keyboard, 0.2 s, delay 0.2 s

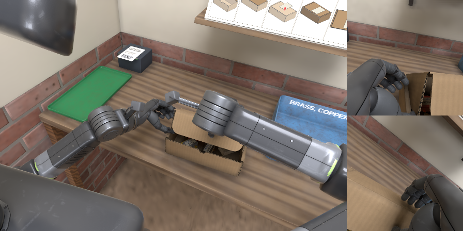R 138 468 478, 8 97 21, 43 -22 87, 49, tips 15 15 124, 21 79 125, 4 79 126, -12 79 122, -28 81 109. L 19 528 545, 78 62 4, -10 19 -98, 48, tips 15 -15 124, 21 -78 125, 4 -79 125, -13 -79 122, -28 -81 109. Base. Camera 614, 3 68 74, 100 -4 0

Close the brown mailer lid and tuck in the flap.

R> d1 f3 w4 k1 x3 L> z3
